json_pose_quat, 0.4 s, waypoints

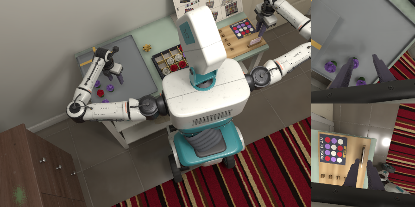R 413 -447 127, 0 1 -100, -99 -15 0, 22. L 376 386 98, 0 -1 -100, -59 -81 1, 56. Base. Camera -426 207 1461, 40 0 -92, -24 -96 -11
{"right": {"position": [0.413, -0.447, 0.127], "rotation": [0.003, -0.759, 0.651, 0.001], "gripper": 0.022}, "left": {"position": [0.376, 0.386, 0.098], "rotation": [0.006, 0.951, -0.309, 0.000], "gripper": 0.056}, "base": [0.000, 0.000, 0.000]}

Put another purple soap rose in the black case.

{"right": {"position": [0.413, -0.446, 0.127], "rotation": [0.002, -0.759, 0.651, 0.001]}, "left": {"position": [0.376, 0.438, 0.080], "rotation": [-0.001, 0.950, -0.313, 0.000]}}
